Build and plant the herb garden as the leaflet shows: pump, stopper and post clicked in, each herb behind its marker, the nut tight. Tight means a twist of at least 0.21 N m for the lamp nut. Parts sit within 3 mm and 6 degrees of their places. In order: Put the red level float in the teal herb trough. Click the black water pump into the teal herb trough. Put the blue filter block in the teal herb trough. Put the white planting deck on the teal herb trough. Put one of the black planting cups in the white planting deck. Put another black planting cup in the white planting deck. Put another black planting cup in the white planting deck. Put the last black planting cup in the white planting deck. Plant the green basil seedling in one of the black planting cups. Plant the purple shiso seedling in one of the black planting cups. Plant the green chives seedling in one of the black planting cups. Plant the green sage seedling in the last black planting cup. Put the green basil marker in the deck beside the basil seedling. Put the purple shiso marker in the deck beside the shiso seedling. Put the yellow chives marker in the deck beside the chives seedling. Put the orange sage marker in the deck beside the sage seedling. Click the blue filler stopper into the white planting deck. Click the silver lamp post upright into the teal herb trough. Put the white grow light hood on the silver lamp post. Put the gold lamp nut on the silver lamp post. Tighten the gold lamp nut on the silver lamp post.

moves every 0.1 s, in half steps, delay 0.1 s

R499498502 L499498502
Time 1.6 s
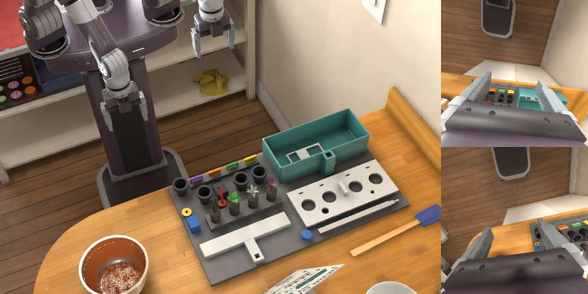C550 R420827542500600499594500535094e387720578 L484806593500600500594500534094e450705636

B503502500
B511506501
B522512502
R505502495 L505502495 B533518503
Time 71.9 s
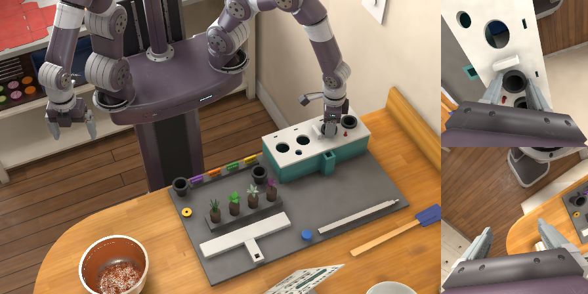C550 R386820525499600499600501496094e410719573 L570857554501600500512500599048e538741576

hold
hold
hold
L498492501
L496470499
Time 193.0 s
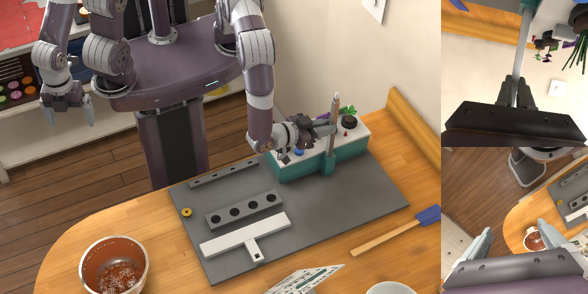C550 R392793513499600499600501496094e417692561 L567827532589524538461500592015e513745524

L501510502
L499510502
L499510502
L499508502
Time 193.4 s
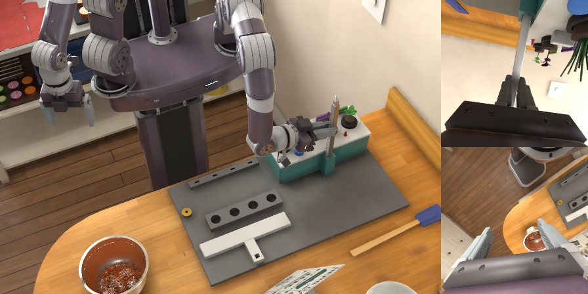C550 R392793513499600499600501496094e417692561 L567829532589524538461500592015e513747524

L499508504
L499510504
L501510502
L501510502
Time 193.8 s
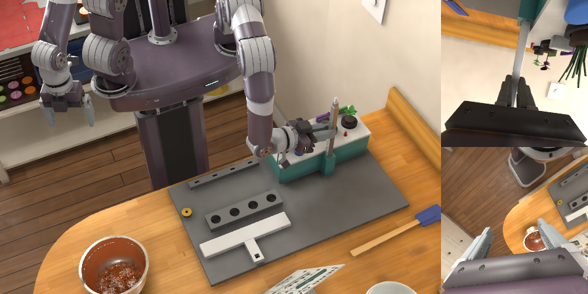C550 R392793513499600499600501496094e417692561 L567832532589524538461500592015e513749523

L499508502
L499508502
L499510502
L501510502
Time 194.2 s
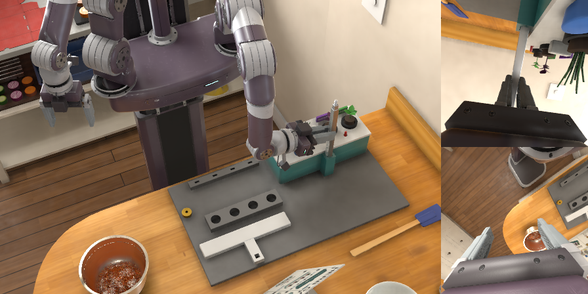C550 R392793513499600499600501496094e417692561 L567834532589524538461500592015e513752522

L501510502
L499510502
L499510504
L499508502
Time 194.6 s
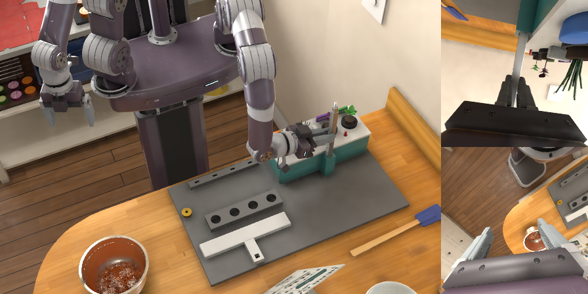C550 R392793513499600499600501496094e417692561 L568836532589524538461500592015e514754522

L499508502
L501512502
L501516504
L501500502
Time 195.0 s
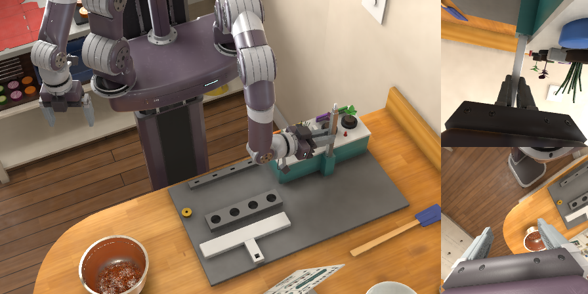C550 R392793513499600499600501496094e417692561 L568837532589523538461500592015e514755521

hold
hold
hold
hold
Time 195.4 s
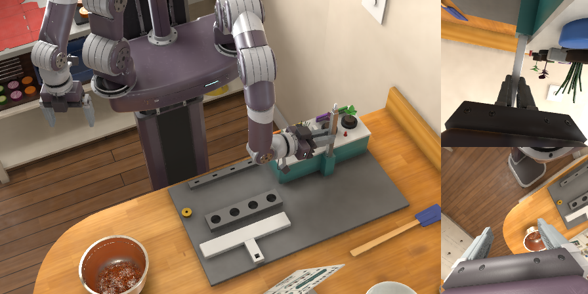C550 R392793513499600499600501496094e417692561 L568837532589523538461500592015e514755522

hold
L499498502
L499496504
hold
hold
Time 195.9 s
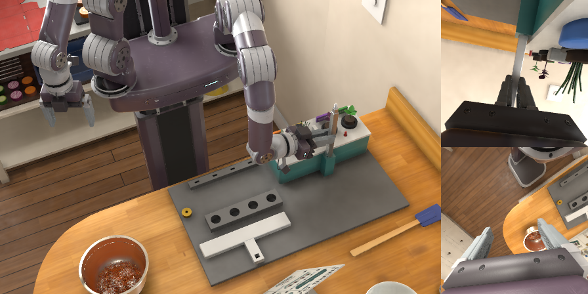C550 R392793513499600499600501496094e417692561 L568837532589523538461500592015e514755522

hold
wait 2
L499498502500500500500
hold
hold
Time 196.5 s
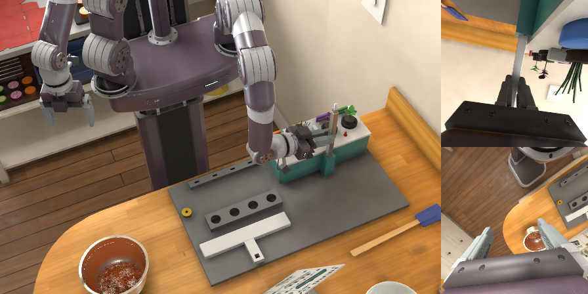C550 R392793513499600499600501496094e417692561 L568837532589523538461500592015e514755521

hold
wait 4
L501498502500500500518
hold
hold
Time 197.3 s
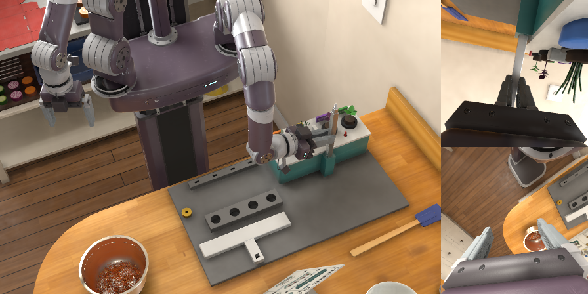C550 R392793513499600499600501496094e417692561 L568837532589523538461500592017e514755521

hold
L494498500
L471490491499500502500
L447482481
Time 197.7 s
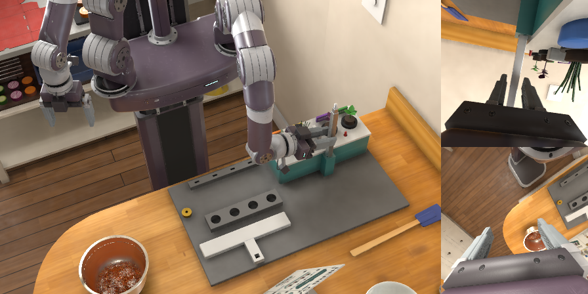C550 R392793513499600499600501496094e417692561 L566837532589524538461500592033e513755521

L439480471
L444480467500502500513
L462486473503512503500
L480494480504520507500
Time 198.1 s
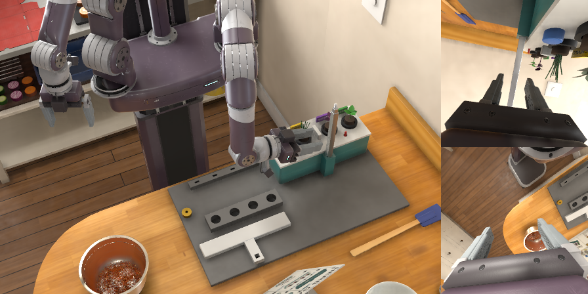C550 R392793513499600499600501496094e417692561 L554833525590525536463500593046e503752521

L489496480505528511500
L486494477505532511500
L482492472505534511500
L479490468507534511500
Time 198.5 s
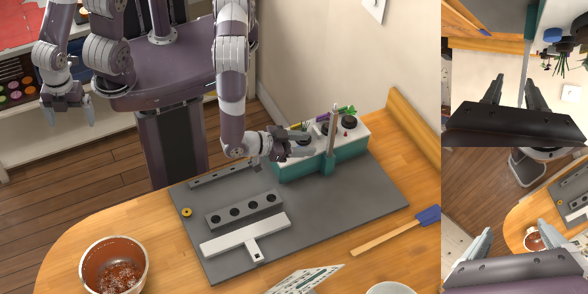C550 R392793513499600499600501496094e417692561 L551832520594530517484494598046e498747523

L479490466507534511500
L477492467505534511500
L477492467506534513500
L479492466507534513500
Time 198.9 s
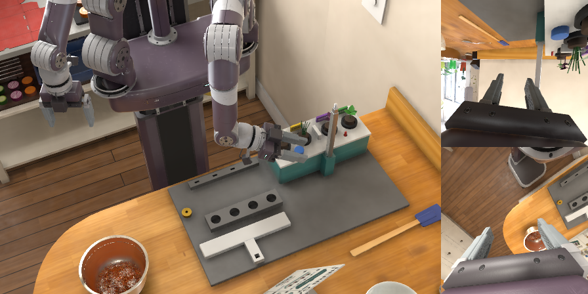C550 R392793513499600499600501496094e417692561 L546830513592538495510489599046e494741526

L479492468507532511500
L477490469505532511500
L475490467505534511500
L475492467505534511500
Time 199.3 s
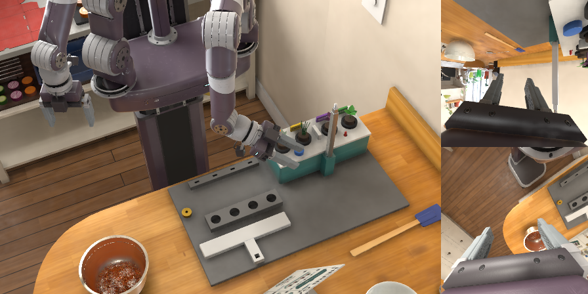C550 R392793513499600499600501496094e417692561 L541828505585546475535486593046e493734530

L475492467505534511500
L475492469505534511500
L475492469507534513500
L475490469507534513500
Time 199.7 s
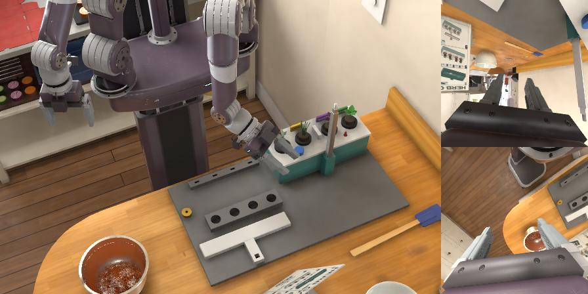C550 R392793513499600499600501496094e417692561 L535827498572554457558486580046e494728534

L475490469505534511500
L473492470505534511500
L473492470506534513500
L471490470506534513500
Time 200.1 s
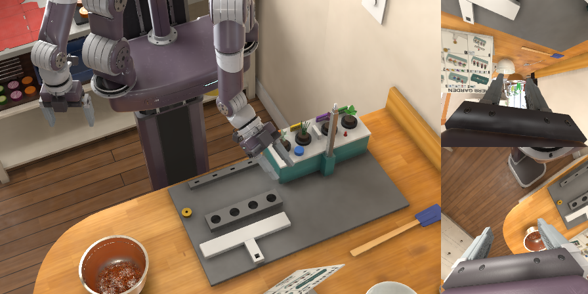C550 R392793513499600499600501496094e417692561 L529825491555562444578488562046e498723538

L472490472507534511500
L472490472507534511500
L472490472506534513500
L474490472506534513500
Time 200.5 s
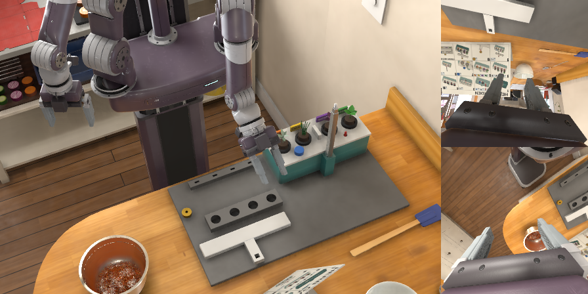C550 R392793513499600499600501496094e417692561 L523824484534569436591492540046e502718542

L477490475506534513500
L478494479507532511500
L483498484508522508500
L490504486514512507500
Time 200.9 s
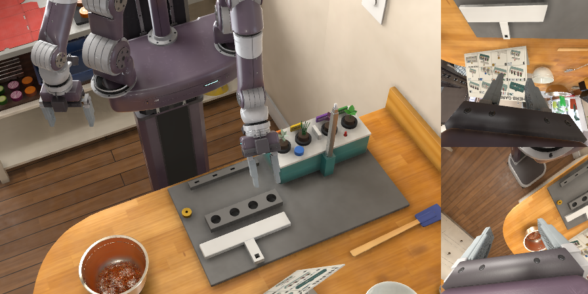C550 R392793513499600499600501496094e417692561 L518823479513574434598498517046e507716545

L495514489524506506500
L498522492531502506500
L500524494535500505500
L503526495536498505500
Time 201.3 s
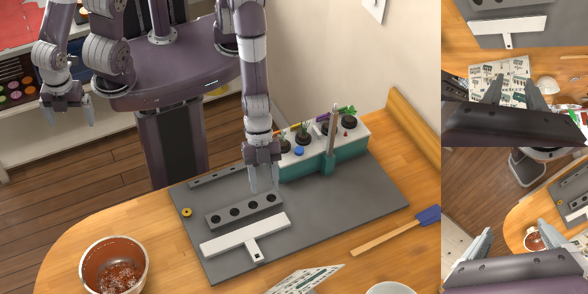C550 R392793513499600499600501496094e417692561 L516826477507585448599500513046e508716542

Re500502500 L501526496536500505500e506516459
L501526496535500505500e505524457
L497526497530498504500e503530464
L492532494526494505500e500540463
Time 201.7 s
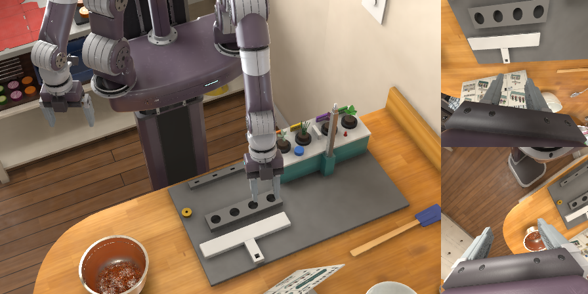C550 R392793513499600499600501496094e417692561 L517832475504596473599500514046e509720534

L484550486522488505500e496556453
L475570478520480505500e488574447
L468584473520474505500e485592444
L468586471518474506500
